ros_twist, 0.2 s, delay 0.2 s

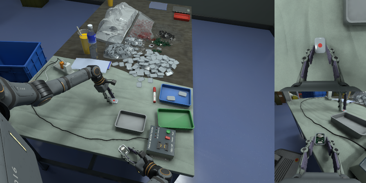R 439 99 18, -21 91 -37, 97 22 0, 38. L 533 456 22, 30 -30 -91, -71 -71 -1, 37. Camera 233 -213 865, 41 55 -73, 84 -55 6

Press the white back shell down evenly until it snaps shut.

right_twist: {linear: {x: 0.000, y: 0.000, z: 0.000}, angular: {x: 0.00, y: 0.00, z: 0.00}}
right_gripper: {position: 0.038}
left_twist: {linear: {x: 0.001, y: 0.000, z: 0.088}, angular: {x: 0.00, y: 0.00, z: 0.02}}
left_gripper: {position: 0.029}
